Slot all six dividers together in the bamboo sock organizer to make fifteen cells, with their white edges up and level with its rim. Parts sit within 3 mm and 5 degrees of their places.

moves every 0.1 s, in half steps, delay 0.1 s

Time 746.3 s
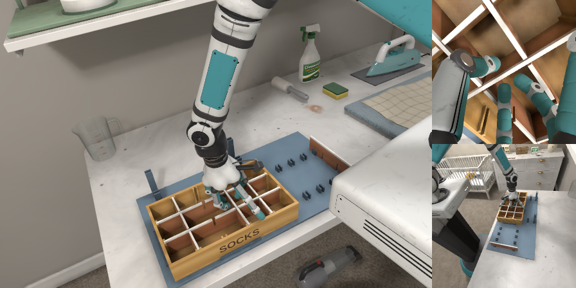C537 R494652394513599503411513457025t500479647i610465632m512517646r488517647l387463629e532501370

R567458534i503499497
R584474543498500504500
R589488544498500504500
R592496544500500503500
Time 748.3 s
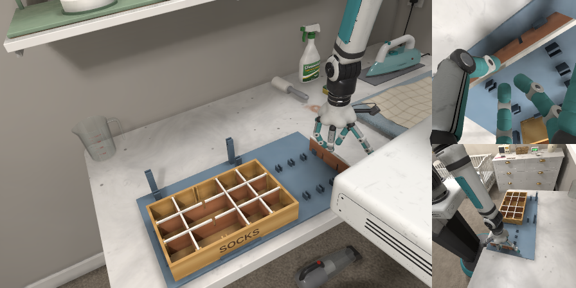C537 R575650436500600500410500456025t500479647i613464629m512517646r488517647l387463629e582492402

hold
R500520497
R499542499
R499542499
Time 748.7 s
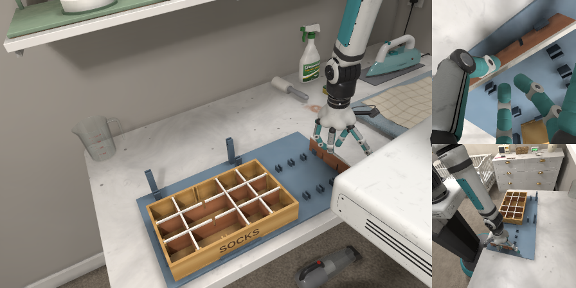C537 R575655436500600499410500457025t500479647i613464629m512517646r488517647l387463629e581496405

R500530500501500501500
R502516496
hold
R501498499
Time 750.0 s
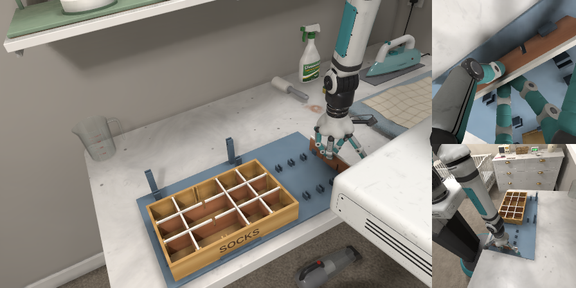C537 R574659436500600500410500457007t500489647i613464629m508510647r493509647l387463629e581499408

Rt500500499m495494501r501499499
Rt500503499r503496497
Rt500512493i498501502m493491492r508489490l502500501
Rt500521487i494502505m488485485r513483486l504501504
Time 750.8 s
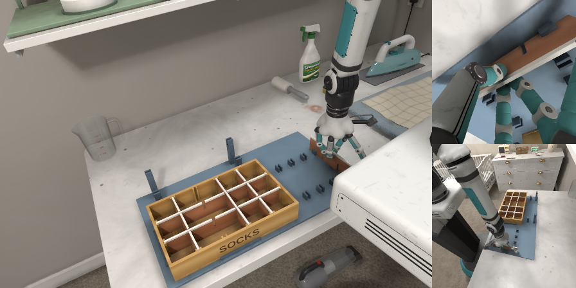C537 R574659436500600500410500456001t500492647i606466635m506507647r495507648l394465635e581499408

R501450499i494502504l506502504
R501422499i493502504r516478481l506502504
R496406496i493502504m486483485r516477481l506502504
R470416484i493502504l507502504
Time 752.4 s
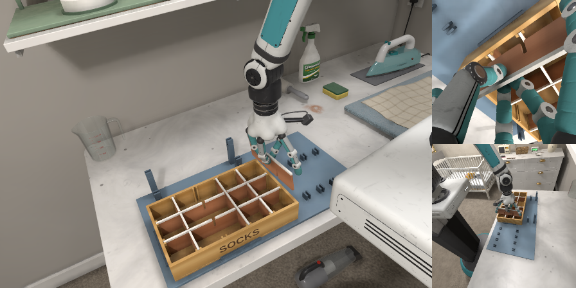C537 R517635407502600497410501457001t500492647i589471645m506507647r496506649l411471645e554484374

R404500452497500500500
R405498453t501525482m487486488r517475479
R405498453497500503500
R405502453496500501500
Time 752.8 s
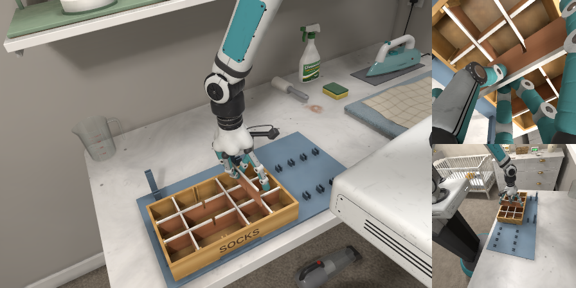C537 R498635397503600496410501456001t500492647i589471645m506507647r496506649l411471645e546488370

R412508455
R438518467t501525482r517474477
R467524481499500501500
R488516492t501525482m488486489
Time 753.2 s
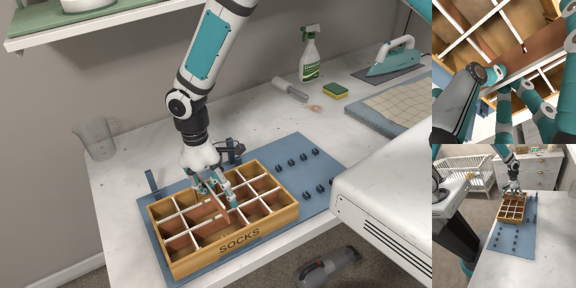C537 R478638387503600495410501456001t500492647i589471645m506507648r496506649l411471645e534496366

Rt501525482m488487489
Rt501525482
Rt501525482r517473477
Rt501524483m485481483r516474478
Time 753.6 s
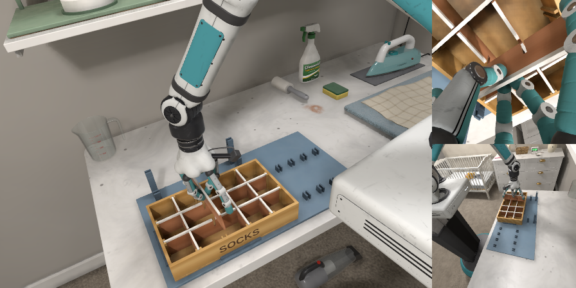C537 R477639387503600494410500456001t500492647i589471645m506507648r496506649l411471645e534496366

Rt501524483
R503498500500502506500t501524482m485482484r517474477
R504500499500502516500t501525482
R507502499500502516500t502525482r517473477
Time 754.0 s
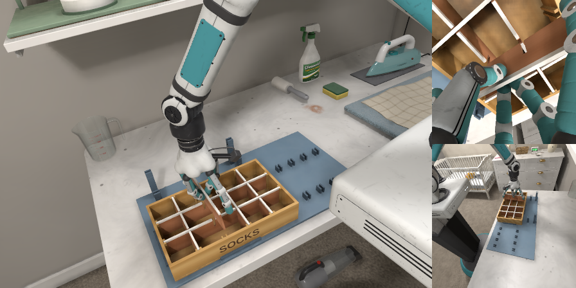C537 R477639387501600494410499457001t500492647i589471645m506507647r495506649l411471645e534496366

R506506500499502508500t502524483
R501510499t502524483
R501514499t502524483
R503512500t502524483
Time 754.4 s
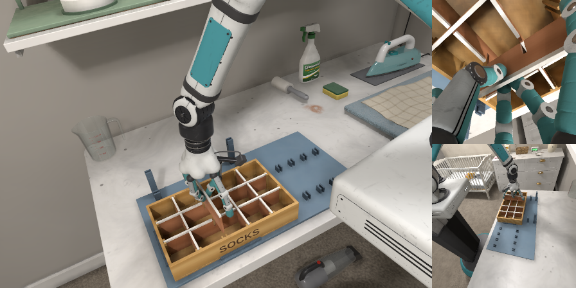C537 R477642387494600494410492458001t500492647i589471645m506507647r495506649l411470645e535496367

R503508503501500501500t502524483
R501506501t502524483
R501506499504500502500t502524483
R503506497t502524483m486483485
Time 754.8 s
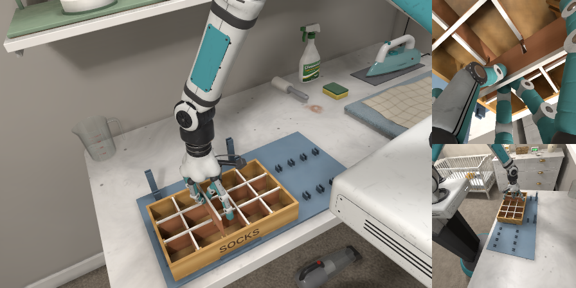C537 R477644387493600494410492458001t500492647i589471645m506507647r495506649l411470645e534497368

R504508496505500503500t502524483r516472476
R504508496505500503500t502524483
R504506496505500503500t502524483
Rt502524483
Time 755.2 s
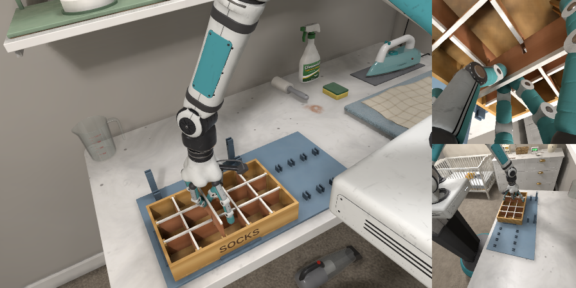C537 R477646387492600499410492457001t500492647i589471645m506507647r495506649l411470645e533497366

R503500497501500501500t502524483
Rt502524483
Rt502524483
Rt502524483
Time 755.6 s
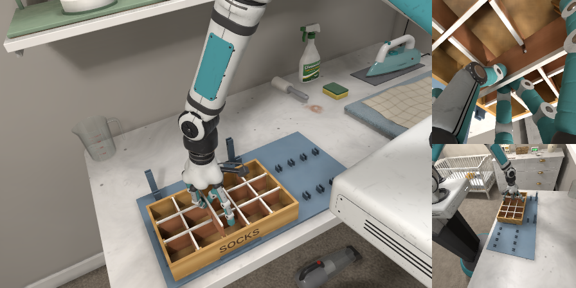C537 R477647386491600500410492457001t500492647i589471645m506507647r495506649l411470645e533497366

R503498500t502519488m489487489r513475480l501501500
R503502500501500501500t502514492m491490492r510480486
R503506500t502511494m493493494r508483489
R501508499t502509495m494494495r507487492
R501508499501500499500t502508496m495495496r505489494
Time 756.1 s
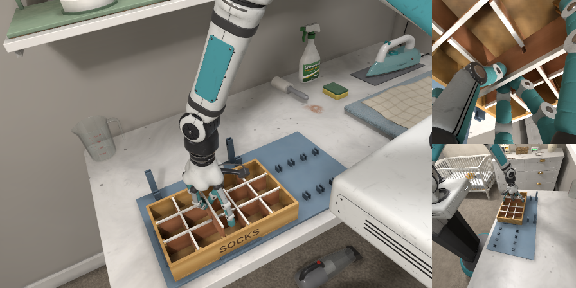C537 R477648386490600500410491457002t500491648i589471645m507507647r495506649l412471645e532498366

R501508499t501507496i501500500m495496496r505491494l498499499
R501508499502500496500t501506497i504499498m496496497r505492495l496499498
R503508500503502495500t501506497i506498497m496497497r504493496l493498497
R501510499505502493500t501506497i507498496l492498496
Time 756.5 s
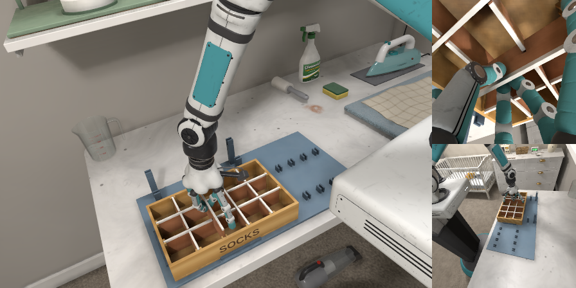C537 R477650386493600501410494457003t500490648i591470644m507507647r495506649l410471644e531500366

R501510499505500493500t501506497i508498496l492497496
R500508500503500495500t501505497i507498496m496497498r504493496l494498496
R500508500503500495500i506498497r504494496l495498497
R501510499503500492500i504499497l496499497
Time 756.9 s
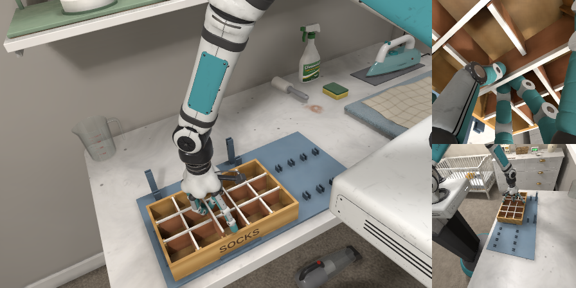C537 R477653386498600504409500458003t500490648i599468640m507507647r494507650l401468640e528502365

R501508499503500492500i503499498r504494497l496499497
R501506499503500495500i502499498l497499498
R503508500503500497500
R503508500501502499500
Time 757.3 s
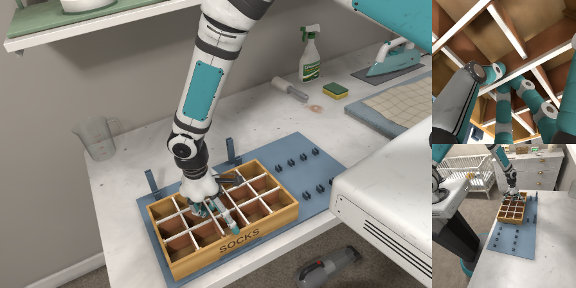C537 R477655386504600507410506458004t500490648i605466635m507507648r494507650l396466637e526506365

R501506499t500505498i500500501l499499499
R504506499t500503499i499501501m498499499r502497498
R504506499t500501500m499500500r500501500l500501500
R504506499t500500499m500501500r499501499l500501500
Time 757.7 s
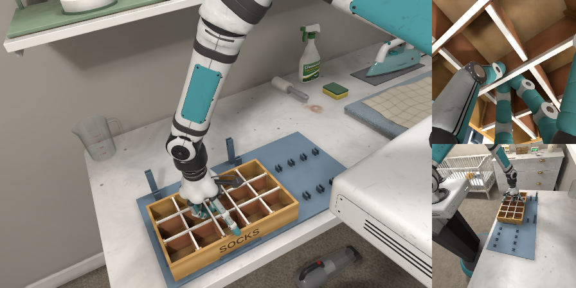C537 R477656386505600506409507458004t500489648i609464633m507507648r494507650l395466636e525507365

R503504500t500499499i497501502r499501498
Ri496501503m501501499r499501498
Rt500498500
R503500500501498501500t500495500m503504500r498504500
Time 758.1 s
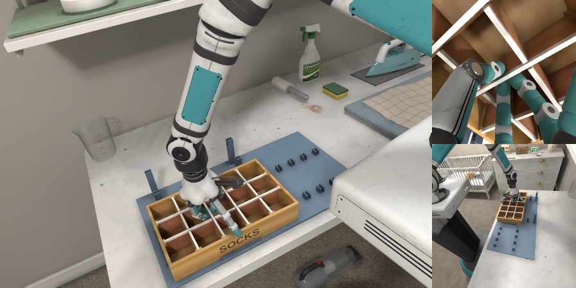C537 R477657386505600506409507459008t500488648i611464631m508508647r493509648l396467636e525507365

Rt500493499i497501503m504506500r496507499l496498497
Rt500492499i498500502m504508500r495508499l494497495
Rt500496499i499500501l493497494
Ri500500501m501503500
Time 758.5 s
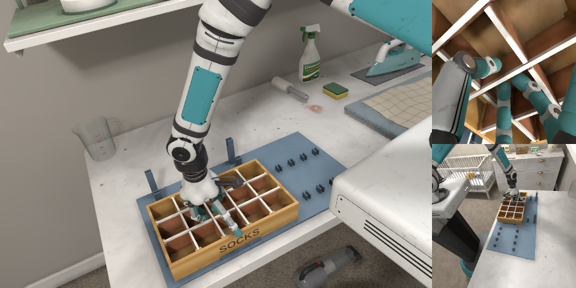C537 R477657386505600506410507458023t500480647i612464630m512515647r489515647l391464632e525507365

Rr499501500
R503482500i499500500
R503458500i498500502l499500499
R503432500499500501500t500497500i502499498m502503500r498503500
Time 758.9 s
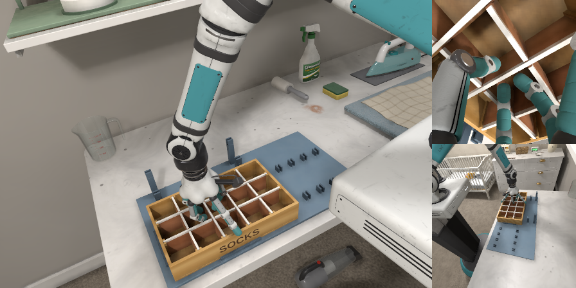C537 R477653386504600507410507458025t500480647i609464633m512516647r488517647l388464630e527504364

R501412499496500504500t500493500i503499498m504506500r496506500
R503404500493500504500t500490500i504499497m506508500r495508500
R503404500493500504500t500489500m507510500r494509500
R503420500494500502500t500492500r495507500
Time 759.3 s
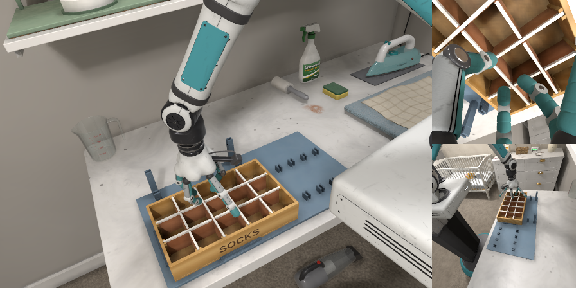C537 R477633386501600502409502458043t500470647i613463629m517523647r483524647l387464629e537491362

R503440500496500501500
R503464500496500501500
hold
R501496499
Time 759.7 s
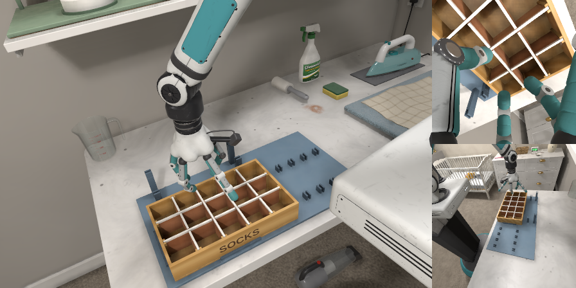C537 R477625386500600500409500458053t500466647i612464630m520528647r480528647l387464629e542487361

R501498499
hold
hold
hold
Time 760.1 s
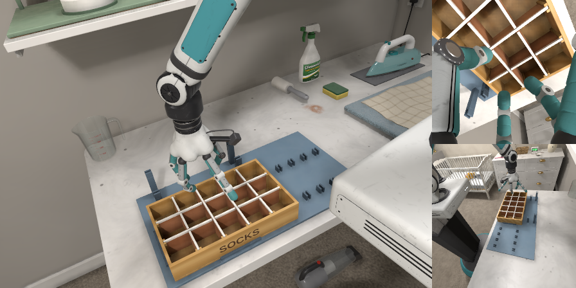C537 R477625386500600500409500458053t500466647i612464630m521528647r480528647l387464629e542487361

hold
hold
hold
hold
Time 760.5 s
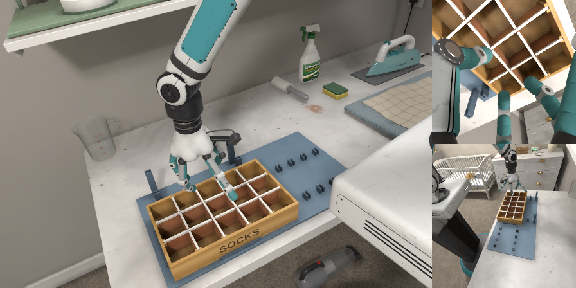C537 R477625386500600500409500458053t500466647i612464630m521528647r480528647l387464629e542487361

hold
hold
hold
hold
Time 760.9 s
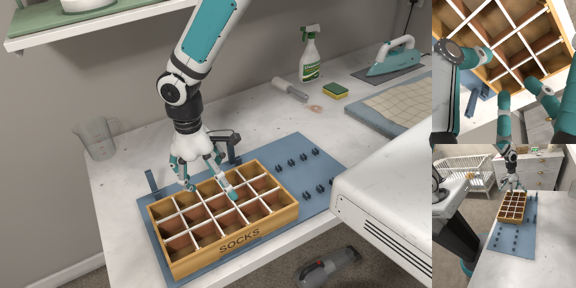C537 R477625386500600500409500458053t500466647i612464630m521528647r480528647l387464629e542487361

done
